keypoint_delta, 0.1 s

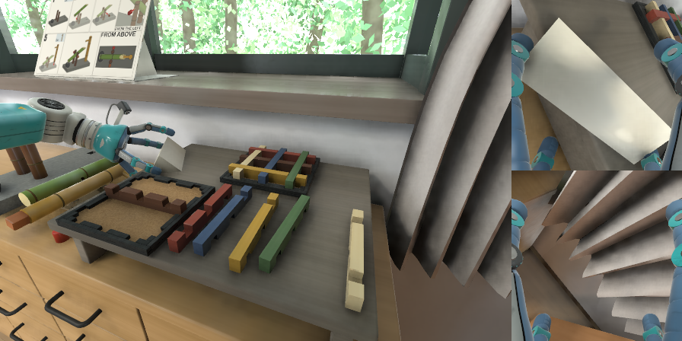R 344 136 200, 5 59 80, 99 4 -9, 126, tips 0 -73 123, 72 0 123, 0 72 123, -72 0 123. L -217 216 513, 88 44 19, 44 -90 8, 112, tips 0 64 124, 68 0 124, 0 -61 124, -68 0 124. Base. Camera 316, 0 44 90, 100 0 0

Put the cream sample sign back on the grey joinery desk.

Rt500500500i500500500m500500500r500500500 L500500500492516498508483502t500493501i487500503m500511502r513500503 B500500500
